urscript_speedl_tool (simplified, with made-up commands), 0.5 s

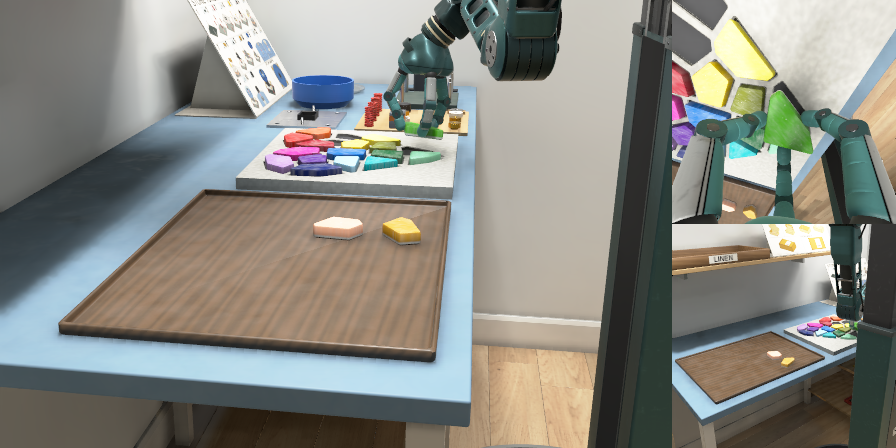R 148 326 1515, -10 99 -8, 93 7 -36, 46, tips 0 -31 152, 27 16 153, -27 15 152. Base. Camera 395, 0 32 95, 100 0 0

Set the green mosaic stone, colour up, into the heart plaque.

speedl(in_tool([0.005, 0.004, 0.050, 0.01, 0.01, -0.02]), a=5)
rq_move(202)
set_thumb([0.000, 0.000, 0.000])
set_index([0.000, 0.000, 0.000])
set_middle([0.000, 0.000, 0.000])
set_base([0.000, 0.000, 0.000])
